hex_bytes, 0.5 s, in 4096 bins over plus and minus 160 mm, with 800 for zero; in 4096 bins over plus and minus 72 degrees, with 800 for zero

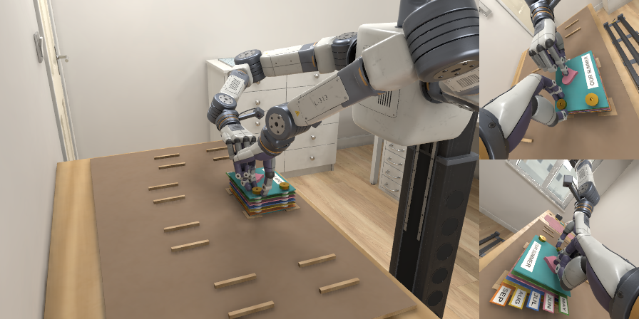R 23 442 976, 17 86 -48, 29 -51 -81, 0, tips 21 44 81, 17 51 125, 6 43 75, -10 40 66, -22 39 60. L 35 444 890, -1 100 1, 65 1 -76, 27, tips 15 -26 124, 24 -67 125, 7 -69 125, -10 -41 59, -21 -41 54. Base. Camera 518, -1 39 92, 100 2 0

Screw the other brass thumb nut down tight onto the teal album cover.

800800800800800800FFF80080080080C7FA8028008008008008008008008008008168018027FD80C5CDB7D8008008008008008007F48017FD800800800800800800800800800
